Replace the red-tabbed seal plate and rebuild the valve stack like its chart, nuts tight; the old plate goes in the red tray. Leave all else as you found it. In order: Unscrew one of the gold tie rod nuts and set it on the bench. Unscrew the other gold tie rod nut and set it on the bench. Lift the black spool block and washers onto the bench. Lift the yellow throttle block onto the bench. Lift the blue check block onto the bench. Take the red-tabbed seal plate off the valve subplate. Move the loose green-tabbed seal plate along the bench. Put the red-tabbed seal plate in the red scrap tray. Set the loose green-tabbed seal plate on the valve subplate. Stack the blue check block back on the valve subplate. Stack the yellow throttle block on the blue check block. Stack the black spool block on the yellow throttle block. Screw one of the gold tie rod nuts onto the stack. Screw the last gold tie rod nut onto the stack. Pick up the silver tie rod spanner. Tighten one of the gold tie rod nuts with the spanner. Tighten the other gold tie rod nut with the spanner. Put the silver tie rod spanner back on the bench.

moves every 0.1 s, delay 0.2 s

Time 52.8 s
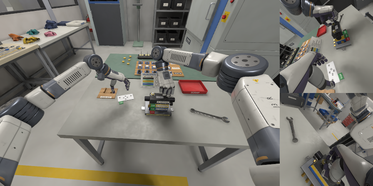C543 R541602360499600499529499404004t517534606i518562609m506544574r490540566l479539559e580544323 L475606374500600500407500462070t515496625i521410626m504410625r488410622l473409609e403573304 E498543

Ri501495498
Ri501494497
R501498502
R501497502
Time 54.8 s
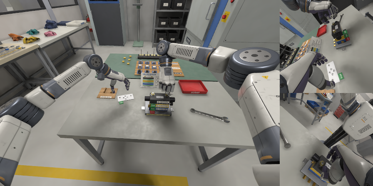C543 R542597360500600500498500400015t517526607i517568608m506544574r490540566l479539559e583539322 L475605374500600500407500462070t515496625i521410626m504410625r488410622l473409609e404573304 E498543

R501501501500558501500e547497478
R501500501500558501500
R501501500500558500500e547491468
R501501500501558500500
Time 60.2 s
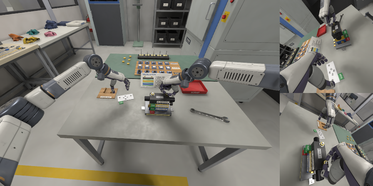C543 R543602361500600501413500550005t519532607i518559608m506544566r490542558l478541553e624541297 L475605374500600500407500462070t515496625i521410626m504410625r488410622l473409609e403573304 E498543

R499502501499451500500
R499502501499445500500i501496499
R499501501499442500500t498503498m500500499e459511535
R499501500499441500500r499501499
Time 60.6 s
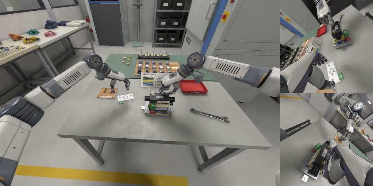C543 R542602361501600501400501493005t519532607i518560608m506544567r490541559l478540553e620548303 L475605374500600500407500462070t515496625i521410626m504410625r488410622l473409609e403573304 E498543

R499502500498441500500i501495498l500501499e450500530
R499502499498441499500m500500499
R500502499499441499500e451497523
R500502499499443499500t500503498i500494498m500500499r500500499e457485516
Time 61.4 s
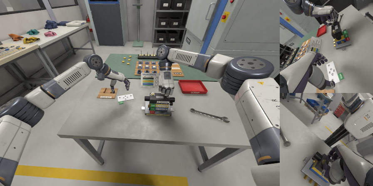C543 R542602360499600500520500402005t517533606i518560608m506544564r490542557l478541552e583543323 L475605374500600500407500462070t515496625i521410626m504410625r488410622l473409609e404573305 E498543

Rt500496500i501503500l500500501
R500501501499503499500t500494500i500505500
R499501500499515499500t500495500i499507500m500499504r500499503l501499502
R499501500500529500500m500500506r500499505l501498503e511503498
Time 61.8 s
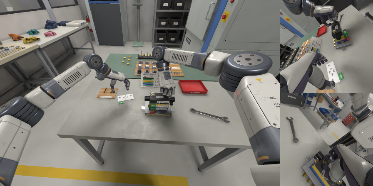C543 R542602360499600501528501404008t517531606i519563608m506544565r490542558l478541553e582542323 L475605374500600500407500462070t515496625i521410626m504410625r488410622l473409609e403573304 E498543

R501500501500543500500i499502500m500500506r500500504l500499502
R501499501500552500500m500500505r500501503l501498503e533502489
R501500501500557500500r500500502l501499503
R501500501500559500500m500500502r500500502e547496478
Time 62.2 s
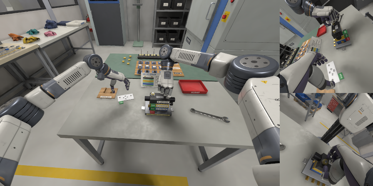C543 R542602361500600500471500404014t517527606i518568608m506544572r490542563l478539556e590544320 L475605374500600500407500462070t515496625i521410626m504410625r488410622l473409609e403573304 E498543

R501500500500558501500
R501499500501558501500r500499501l500500501e548492469
R501499500501558501500r500499501l500500501
R501499500500558501500e537485467
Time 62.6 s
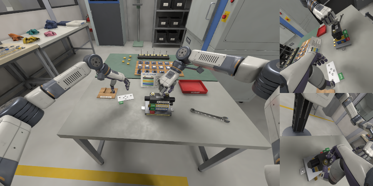C543 R542603361501600500414501449014t517527606i517568608m506544574r490541565l479539558e604543313 L475605374500600500407500462070t515496625i521410626m504410625r488410622l473409609e403573304 E498543

R501499499500552501500r500499501l500501501
R500499499501545500500e515474478
R500500499501540500500
R500500500501535501500e497466489
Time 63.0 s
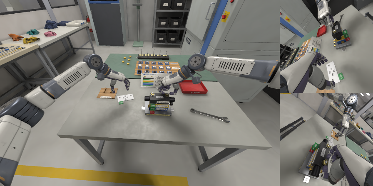C543 R543602361500600499403500525014t517527606i517568608m506544574r490540566l478539559e619537301 L475605374500600500407500462070t515496625i521410626m504410625r488410622l473409609e403573304 E498543

R500500499500530501500
R501499499500527500500
R501500499500526500500e484472498
R500500499499528500500e491489501
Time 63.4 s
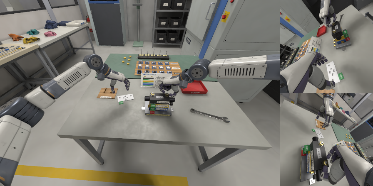C543 R543603361500600500430500571014t517527606i517568608m506544574r490540566l478539560e617520295 L475606374500600500407500462070t515496625i521410626m504410625r488410622l473409609e403573304 E498543

R500501500499530500500e500508505
R500500501500531500500e504519508
R500500501501534500500e503525512
R500500500501543500500e494526519
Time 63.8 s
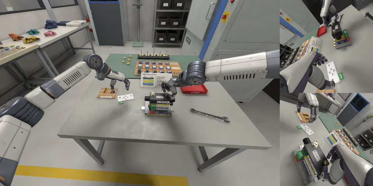C543 R543603361500600499465501594014t517527606i517568608m506544574r490540566l478539560e616521297 L475605374500600500407500462070t515496625i521410626m504410625r488410622l473409609e403573304 E498543

R500500500500552500500
R500500499500557500500
R499500499500558499500e453494530
R499500499499558499500
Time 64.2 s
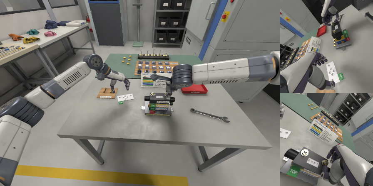C543 R543602361499600500524500597014t517527606i517568608m506544574r490540566l478539560e612527303 L475605374500600500407500462070t515496625i521410626m504410625r488410622l473409609e403573304 E498543

R499500499499558499500e452498524
R499501499499558500500e455498519
R498500499499557500500t501505500i501495500
R498500499499551499500e469507512
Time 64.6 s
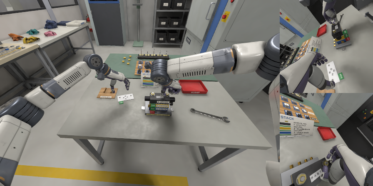C543 R543602360499600501593500537014t517527606i517568608m506544574r490540566l478539560e589526316 L475605374500600500407500462070t515496625i521410626m504410625r488410622l473409609e403573304 E498543

R499501499499542499500i500495500e474502508
R499500500500525500500i500495500
hold
Rt500501500i500499499
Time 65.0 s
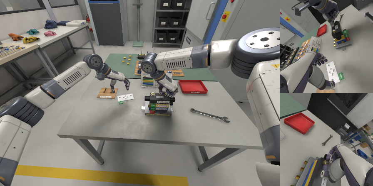C543 R543602360500600500598500478007t518532606i518562608m506544574r490540566l478539560e579527319 L475605374500600500407500462070t515496625i521410626m504410625r488410622l473409609e404573304 E498543

Rt500501500i500499499
Rt500501499i501495498r500500499l501500499
Rt500505497i501492496m500500497r500500497l501500498
R500500500500491500500t500501499i501495498l500500497
R500500501500475500500m500500497r500500497e508491495
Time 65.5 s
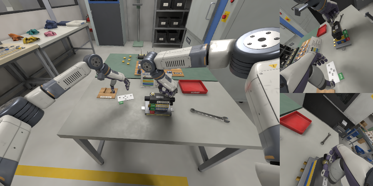C543 R543602360500600500597500477005t518532606i518561608m506544573r490540565l479539559e579528320 L475605374500600500407500462070t515496625i521410626m504410625r488410622l473409609e403573304 E498543

R501500501500460500500t500502499i501495498m500500497r500501498l500501498
R501500501500450500500t500504498i501493497r500501498l500501498e524486487
R501500501500444500500t500505498m500500497r500501498
R501501501500443500500t501506498i502492497r500501498l500500498e539491480
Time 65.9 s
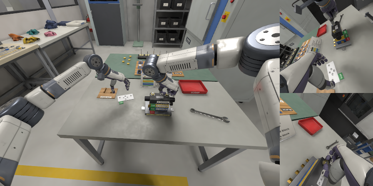C543 R543602360500600500596500529005t518533606i518561608m506544569r490540562l479540556e586523316 L475605374500600500407500462070t515496625i521410626m504410625r488410622l473409609e404573304 E498543

R501501501500443500500t501507497i502491496m500500497r500501498
R501501502500443500500r500501497l500501498e547502475
R500501502500443500500i501492496m500500497l500501498e552516474
R500501502500444500500t501506497i501493497m500501498r500501497
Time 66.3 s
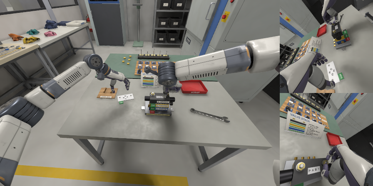C543 R543602361500600500542500591005t517532606i519560608m506544566r490542559l478541554e603521307 L475605374500600500407500462070t515496625i521410626m504410625r488410622l473409609e403573304 E498543

R500501502500448500500t501505497i500494497m500501498l500501498
R500501502500455500500t501504498i500495498
R500501502500461501500
R500502502500464501500t500503498i501496498
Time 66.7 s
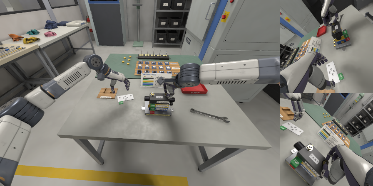C543 R543602361501600500469500595005t518532607i518560608m506545564r490542557l478542551e619529298 L475606374500600500407500462070t515496625i521410626m504410625r488410622l473409609e403573304 E498543

R500502502500465500500l501499501
R499502502500465500500m500500501r500500501e507525501
R499501502499465500500e507538504
R499502501499463500500
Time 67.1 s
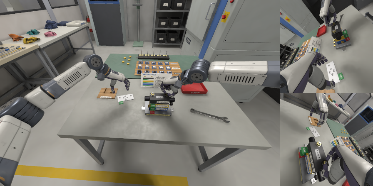C543 R543602361500600501426500567005t519532607i518560608m506545564r490542557l478541552e624535296 L475605374500600500407500462070t515496625i521410626m504410625r488410622l473409609e403573304 E498543

R499502501499461500500
R499502501499457500500
R499502501499451500500t499504498
R499502501498445500500r499500499e466511531
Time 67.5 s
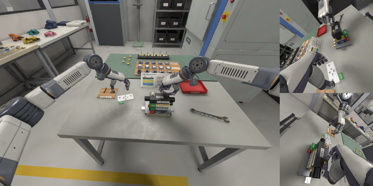C543 R543602361501600501401500517005t519532607i518560608m506545564r490542557l479541552e622546301 L475605374500600500407500462070t515496625i521410626m504410625r488410622l473409609e403573304 E498543

R498501501498442500500i501495498m500500499l500500499
R498501500499442500500t499505497i501494498r500501499
R499501499499442500500r500501499l500501499e452502529
R500501499499441499500m500500499
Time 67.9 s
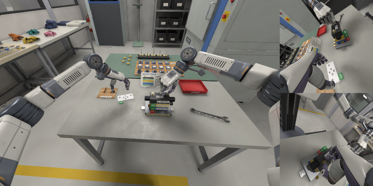C543 R542601361500600502420501440005t519532606i519560608m506545564r490542557l478541551e606550313 L475605374500600500407500462070t515496625i521410626m504410625r488410622l473409609e404573304 E498543

R500501499499441498500e451493522
R500502499498443499500e456486516
R500502500499449499500e465480510
R500501500499459499500t499503498i500495498
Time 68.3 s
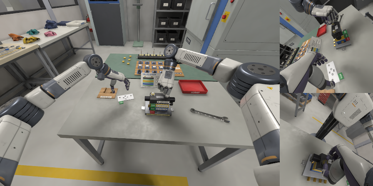C543 R542602361499600501491501400005t518533606i519561608m506545563r490543556l478542551e588548322 L475605374500600500407500462070t515496625i521410626m504410625r488410622l473409609e404573304 E498543

R500501501499477498500t500501500i500498500
R500502501499493499500t500498500i500501500
Rt500496502i500503500
R500501501500506499500t500493502i500506500m500500501e499497500
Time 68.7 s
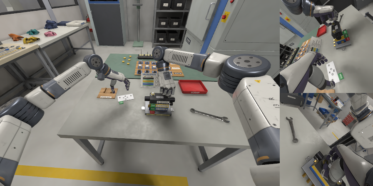C543 R542602360499600500529501404005t518533606i518561608m506545563r490543556l478542551e582544323 L475605374500600500407500462070t515496625i521410626m504410625r488410622l473409609e404573304 E498543

R500500501499518499500t499495501i499507500m500499505r500500503l500499501
R499499500499532500500t499497499m500498507r500500504l501498505
R500500500500545500500i499501500m500498508r500496505l500498504e525503492
R501500501500554500500m500500506r500498506l501498506
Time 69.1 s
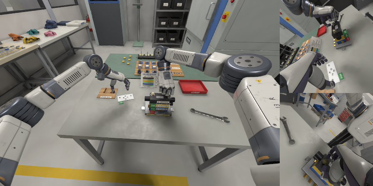C543 R542602361500600500512500401014t518527607i518568608m506544566r490543557l478542551e582544322 L475605374500600500407500462070t515496625i521410626m504410625r488410622l473409609e404573304 E498543

R501500501500557500500i500499500m500501504r500500503e543499482
R501500500500558501500r500501503l501499504
R501500500500558501500r500500502e550497472
R501499500500558501500m500500501
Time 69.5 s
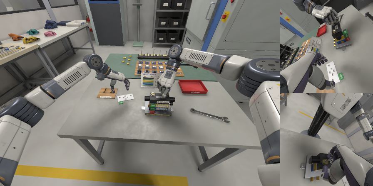C543 R542602361501600500431501428014t517526606i517568608m506544573r490541564l479539558e601545316 L475605374500600500407500462070t515496625i521410626m504410625r488410622l473409609e403573304 E498543

R501499500500558500500e542489467
R501500500500557500500r500499501
R500499499501550501500e525479472
R500499499501543501500
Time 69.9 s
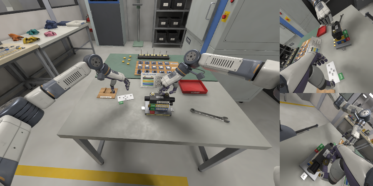C543 R543602362501600499400501504014t517526606i517568608m506544574r490541565l479539559e618541303 L475605374500600500407500462070t515496625i521410626m504410625r488410622l473409609e403573304 E498543

R500499499501539500500
R500500499500535500500e498469490
R500500499500531501500
R500500499500529500500e491475497
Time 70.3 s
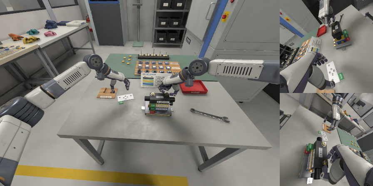C543 R543602361500600500418500558014t517526606i517568608m506544574r490540566l479539560e621529296 L475605374500600500407500462070t515496625i521410626m504410625r488410622l473409609e403573304 E498543

R500501499500530500500e495491500
R500501500500533500500e500508504
R501500501500535500500e502520508
R501499501500538500500e498523513
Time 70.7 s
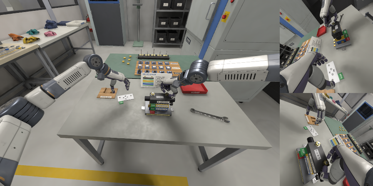C543 R543602361500600500451500587014t517526606i517568608m506544574r490540566l479539560e619525296 L475605374500600500407500462070t515496625i521410626m504410625r488410622l473409609e404573304 E498543

R501500500500545500500
R500500499500551500500
R499500500500555499500e459491530
R499500500500557499500
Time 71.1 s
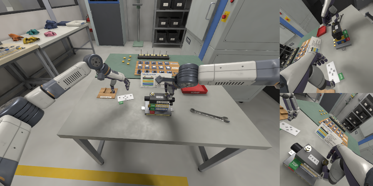C543 R543603361499600499503501600014t517526606i517568608m506544574r490540566l479539560e617531300 L474605374500600500407500462070t515496625i521410626m504410625r488410622l473409609e403573304 E498543

R499500499500558499500e450496529
R499501498500558499500e451495524
R498500499499559500500
R498500499499558500500t500505500i500495500e461505517
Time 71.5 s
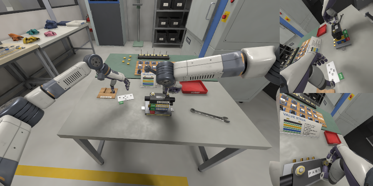C543 R543602360499600501582500558014t517526606i517568608m506544574r490540566l479539560e595528314 L475605374500600500407500462070t515496625i521410626m504410625r488410622l473409609e403573304 E498543

R499501499499552500500e466499511
R499501500499543499500i500495500e472495506
R499499500500526499500i500495500
R499499500500510500500
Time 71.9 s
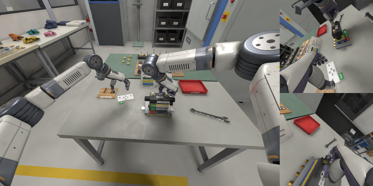C543 R543603360500600500599500486008t517531606i518563608m506544574r490540566l479539560e581528319 L475605374500600500407500462070t515496625i521410626m504410625r488410622l473409609e403573304 E498543

Rt500501500i500500499
Rt500502500i500500499
Rt501502499i501495498m500500499r500500499
Rt501507496i502489495m500500497r500500497l500501498
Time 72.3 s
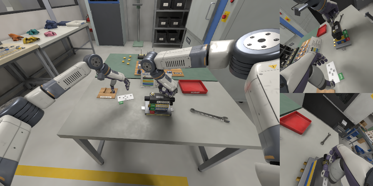C543 R542602360500600500597500477006t517532606i518562608m506544574r490540566l479539560e579528320 L475605374500600500407500462070t515496625i521410626m504410625r488410622l473409609e403573304 E498543

R500501500500492500500t502512493i503484492l501500497
R501500500500477500500m500500497r500500497l501500497e507491495
R501500501500462500500t501512494i503486493m500500497r500500497l501501497
R501500501500450500500t501511495i503487494m500500497r500500497l501500497e524487488
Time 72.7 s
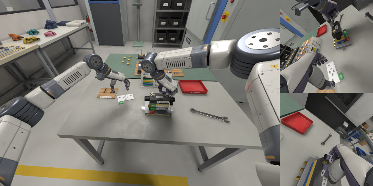C543 R543602360500600500600500492005t518533606i518561608m506544571r490540563l479539557e581527319 L475605374500600500407500462070t515496625i521410626m504410625r488410622l473409609e403573304 E498543

R501501501500444500500t501509496i502489495m500500497r500500497l500500498
R501501502500442500500t501508496i499491495m500500497r500500497l500500498e538491481
R500501502500443500500t501506497i498493496m500500497l500500498
R500501502500443500500t501505498i499494497m500500497r500501498l500501498e546501475
